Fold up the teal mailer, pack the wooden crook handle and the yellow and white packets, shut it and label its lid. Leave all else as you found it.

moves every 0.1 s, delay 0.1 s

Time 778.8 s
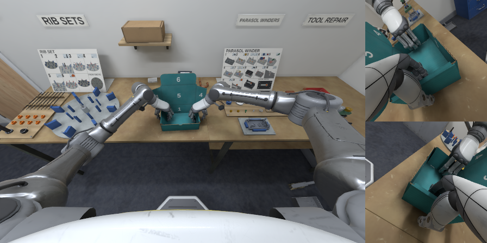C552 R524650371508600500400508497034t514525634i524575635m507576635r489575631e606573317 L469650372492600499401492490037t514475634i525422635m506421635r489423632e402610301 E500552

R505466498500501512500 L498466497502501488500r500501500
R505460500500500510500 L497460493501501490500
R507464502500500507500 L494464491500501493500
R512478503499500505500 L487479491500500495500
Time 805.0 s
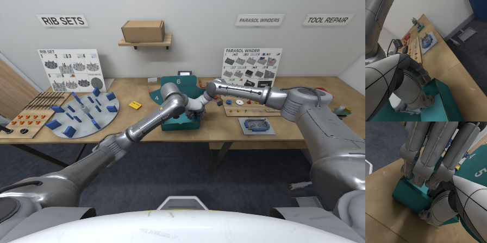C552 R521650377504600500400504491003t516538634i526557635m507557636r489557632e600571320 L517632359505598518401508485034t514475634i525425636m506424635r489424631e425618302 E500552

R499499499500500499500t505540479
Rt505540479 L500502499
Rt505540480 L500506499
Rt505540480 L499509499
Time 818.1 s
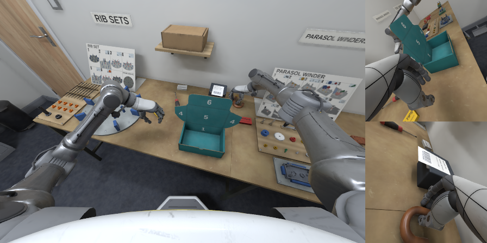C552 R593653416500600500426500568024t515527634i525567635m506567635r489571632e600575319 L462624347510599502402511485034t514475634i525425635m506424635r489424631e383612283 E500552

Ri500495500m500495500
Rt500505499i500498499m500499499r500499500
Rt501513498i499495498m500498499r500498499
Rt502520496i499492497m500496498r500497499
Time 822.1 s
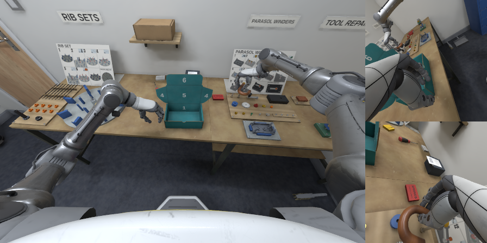C552 R593624416500600500426500568015t515531634i525560635m506563635r489565631e614558314 L462624347510599501402511485034t514475634i525425635m506424635r489424631e383612282 E500552

Rt497519495
R499498497t497519495m500494498
Rt497519495r500499500
Rt497519494
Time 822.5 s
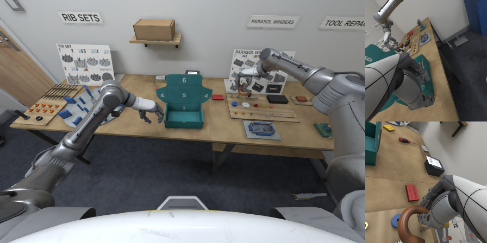C552 R593623416500600500426500568015t515530634i525560635m507563635r489565631e615557315 L462624347510599502402511485034t514475634i525425635m506424635r489424631e383612283 E500552

Rt496519494
R498498497t496519494r500498499
R492498488500498500500t496519494r500497499
R484500476500495500500t496519494
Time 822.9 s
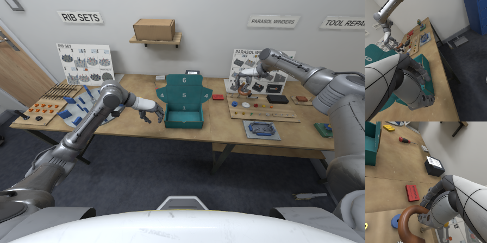C552 R593623415500600500426500567015t515531634i525560635m507563636r489565631e615557314 L462624347510599502402511485034t514475634i525425635m506424635r489424631e383612283 E500552

R477500464500492500500t496519494r500498499
R470500456500490500500t496519494
R466500450500489500500t496519494e522492479
R463500448500489500500t496519494e518491482
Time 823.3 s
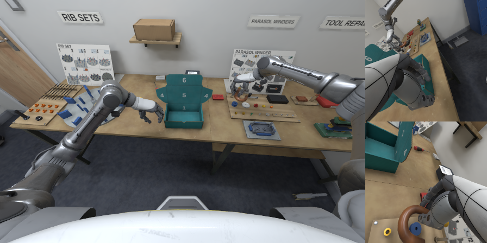C552 R581624399501600500418500558015t515531634i525560635m507563636r489565631e625556305 L462624347510599502402511485034t514475634i525425635m506424635r489424631e382612283 E500552

R461501448499488501500t496519494e513495486
R459502451499488501500t496519494e508499491
R453501459499487501500t496519494e500501500
R447501467499487501500t495518494e491503511
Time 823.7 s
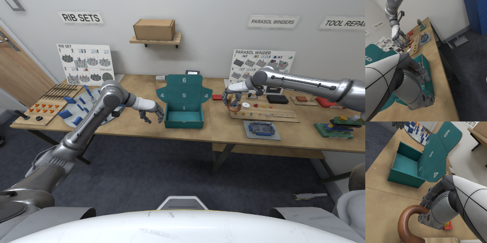C552 R564625378501600500409500542015t515531634i525560635m507563636r489565631e633552298 L462624347510599502402511485034t514475634i525425635m506424635r489424631e383612283 E500552

R441501479500487500500t495518494
R437501488500487500500t495519494
R436500496500488500500t495519494
R437501501500488500500t495519494
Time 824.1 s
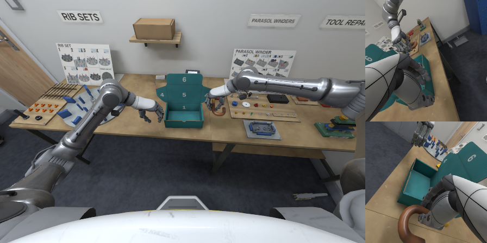C552 R539625370500600500403500524015t515530634i525560635m507562636r489565631e626553305 L462623347510599502402511485034t514475634i525425635m506424635r489424631e383612284 E500552

R437500503500488501500t495519494e456510533
R438501502500489501500t495519494e453507531
R448509502500491500500t495519494
R460519501501493500500t495519494
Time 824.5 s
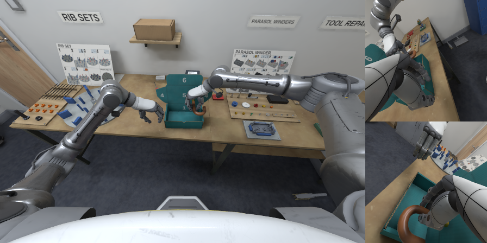C552 R512627372500600500400500507015t515530634i525560635m507562636r489565631e608559319 L462624347510599502402511485034t514475634i525425635m506424635r489424631e383612283 E500552

R478529500501496501500t495519494
R493536499t495518494
R501538499t495518494
R502535499501500500500t495518494
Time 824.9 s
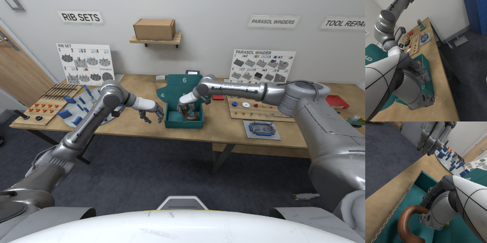C552 R503641372500600500400500502015t515530634i525560635m507562636r489565631e597567323 L463624347511599502402511485034t514475634i525425635m506424635r489424631e383612283 E500552

R501526499t494519494
R500517499t495515496i499493498m499495498r500499500e494508500
R501508499t498506499i500497499m500498499
Rt500499500i500500499m501500500r500501500
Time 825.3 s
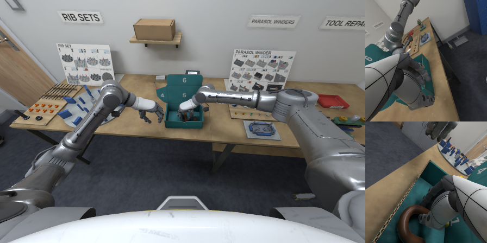C552 R503651372500600500400500502015t515530634i525560635m506563636r489565631e594574322 L462624347511599502402511485034t514475634i525425635m506424635r489424631e383612283 E500552

Ri500501500m500501500
Rm500501500r500501500
Rt500500499i500501500m500501500r500502500
Rt500498500i500503500m500503500r500503500
Rt499497500i500504500m500503500r500503500
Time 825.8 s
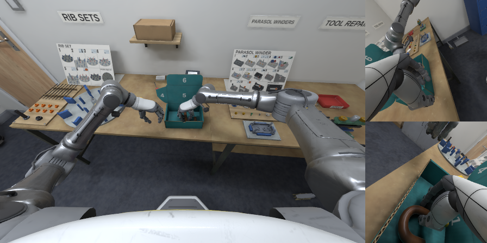C552 R504652372500600500400500502019t515528634i525562635m507564636r489567631e594574323 L462624347511599502402511485034t514475634i525425635m506424635r489424631e383612283 E500552

Rm500503500r500503500
R500499499t500500501i500506500m500505499
Rt500502500r500502500
Rt501503500
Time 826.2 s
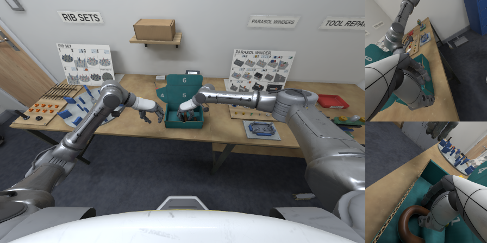C552 R503652372500600500400500502027t514526634i525568635m507569635r489570631e594574323 L462624347511599502402511485034t514475634i525425635m506424635r489424631e383612283 E500552

Rt501503500i500502501
Rt500503500
hold
hold
hold
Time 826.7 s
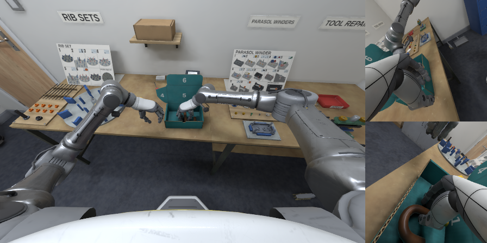C552 R503652372500600500400500502025t515530634i525571636m507571635r489571631e594574323 L462624347511599502402511485034t514475634i525425635m506424635r489424631e383612283 E500552

R501499499
R502500499
hold
R501499499
hold
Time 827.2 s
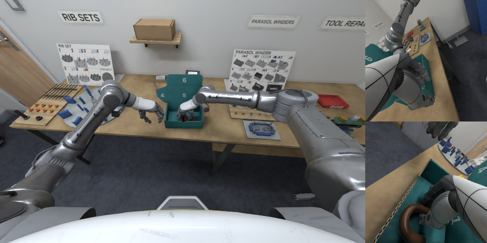C552 R504652372500600500400500502025t515530634i525571636m507571635r489571631e594574322 L462624347511599502402511485034t514475634i525425635m506424635r489424631e383612283 E500552

hold
R500485499 L494500511500496501500t500501500i500498500m500499500r500498501
R500469499 L487500525500492501500t500502500i500497500m500497500r500497501
R501455499 L481500537499488501500t499503500i500497500m500497500r500497500
R504449498t500498500i500502499m499502500r500502501 L476501545499485502500
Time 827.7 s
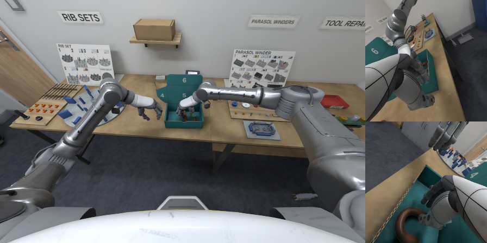C552 R504643372500600501400500502025t515530634i525571636m507571635r489571631e596571323 L459624354510600502403510477037t514476634i525422635m506422635r489422632e383611284 E500552

R522454496500503502500e525474493 L474501550499484502500t499504500i500496500m500496500r500496500
R541465495500506505500i500502500r500502500e541480481 L473500553500483503500t500502500i500498500m500498500r500498500
R556478493500507507500t499497500i500503500m500503500r500503500e549490471 L473500554500482503500t499504500i500496500m500496500r500496500
R563487493500508507500e550496464 L473501554500482503500t500502500i500499500m500499500r500499500
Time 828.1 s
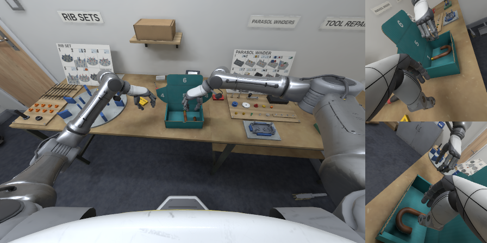C552 R516625371496600502400495508029t515528634i525573635m506573635r489573631e608560319 L447625377506600501412506454044t514479634i525419635m506419635r489418631e385606292 E500552

R564491493500509507500t499496500i500504500m500504500r500505500e547495461 L472501554500483503500t499505500i500496500m500496500r500496500
R562492493500509507500t500498500i500502500m500502500r500502500e542494460 L472501554500483503500t500501500i500499500m500499500r500499500
R556493493501508507500t499496500i500504500m500504500r500504500 L471502554500482503500t499504500i500496500m500496500r500496500
R548494494501507506500t500498500i500502500m500502500r500501500 L472505552500483503500t500501500i500498500m500499500r500499500
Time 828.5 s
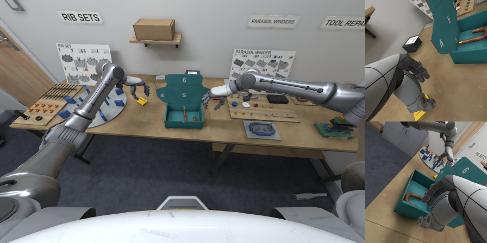C552 R542621368485599504403484520036t514525634i525577635m506577635r488578631e629557301 L434626401503600500426502432050t513483634i525416635m506416635r489415631e391600303 E500552

R535496495500505504500t499497500i500503500m500503500r500503500 L480518538501487502500t499504500i500495500m500496500r500495500
R522497497499503502500 L488531522501492502500t499504500i500496500m500496500r500495500
R510498498 L495533509m500496500
L498525502502499501500
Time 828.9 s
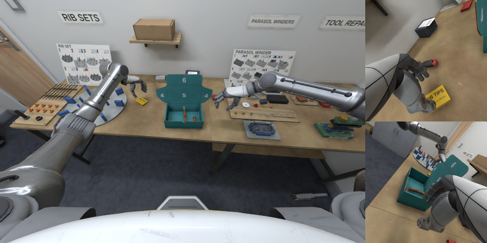C552 R555619367480598506406479527043t514521634i525580635m506580635r488581631e638556290 L426636415501600499438499421060t512487634i525411635m506411635r489410631e398595311 E500552

L500514498
hold
L500499499
R500499499
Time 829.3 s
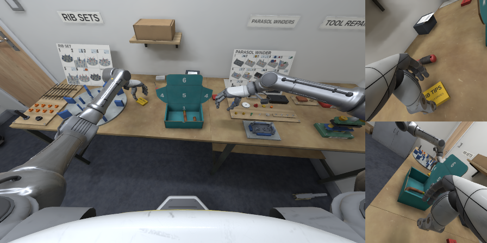C552 R556619367480598506406479527043t514521634i525580635m506581635r488581631e638556289 L426641416500600500438500421061t512488634i525410635m506410635r489409631e400597311 E500552

L499501499
L497507499500499500500
L495513500t500499500m500501500r500501500
L496517500
L497518500i500501500m500502500r500502500
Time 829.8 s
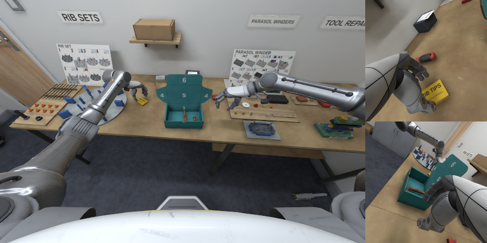C552 R556619367480598505406479527043t514521634i525580635m506581635r488581631e638556289 L425644416500600500439500421061t512488634i525410635m506410635r489409631e401598311 E500552

L499516499t500499500
L500513498
L500508498i500501500
hold
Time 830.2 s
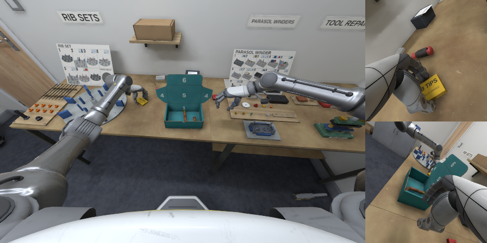C552 R556619367480598505406479527043t514521634i525580635m506581635r488581631e638556289 L424652416500600500439500421059t512487634i525411635m506412635r489411631e403599310 E500552

hold
Lt500498500i500502500m500502500r500502500
Lt501495500i500505500m500505500r500505500
Lt501492500i500508500m500505500r500508500
Lt501496500i500505500m500505500r500505500
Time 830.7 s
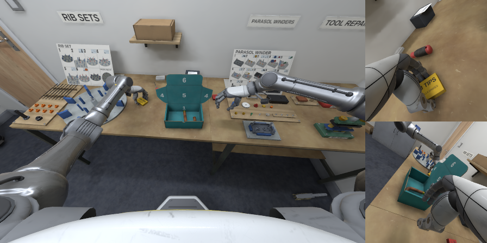C552 R556619367480598505406479527043t514521634i525580635m506581635r488581631e638556289 L425652416500600500439500421052t513484634i525415635m506415635r489414631e403599310 E500552

Lt501496500i500505500m500505500r500505500
Lt500501500i499500500m500502500r500504500
Lt500495500i500502500r500504500
Lt501490498i500503499r500501500
L499497499t501486498i500506499m500501499r500501500
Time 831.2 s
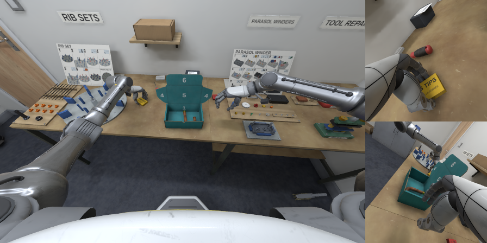C552 R556619367480598505406479527043t514521634i525580635m506581635r488581631e638556289 L425652416500600500439500421048t513483634i524419635m506419636r489420632e403599310 E500552

L499490499t501488498m500502499
L500481499t501488498i499508499m500504499
L500473498t501489498r500503499
L500471498t501489498
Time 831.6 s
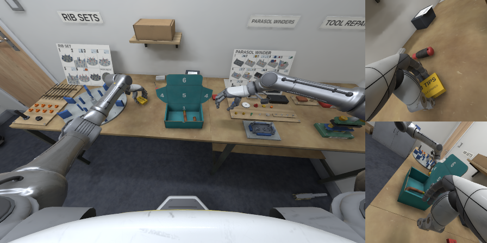C552 R556619367480598505406479527043t514521634i525580635m506581635r488581631e638556289 L424649416500600500439500421045t514480634i525419635m506418635r489419632e402599310 E500552

L500481499t501488498i500507499
Lt501488498r500501500
Lt501488498
Lt501488498
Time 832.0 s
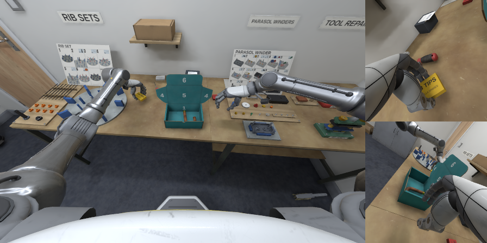C552 R556619367480598505406479527043t514521634i525580635m506581635r488581631e638556289 L424641416500600500439500421045t513481634i525419635m506419635r489419631e400597311 E500552

Lt501488498
Lt501488498
L500498498t501488498r500502499
Lt501488498
Lt501488498
Lt501488498r500501500
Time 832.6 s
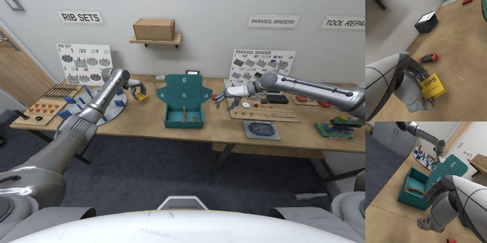C552 R556619367480598505406479527043t514521634i525580635m506581635r488581631e638556289 L425641416500600500439500421045t513481634i525419635m506419635r489419631e400597311 E500552

Lt501488498
Lt501488498
L500492498t501488498
L500479498t501488498
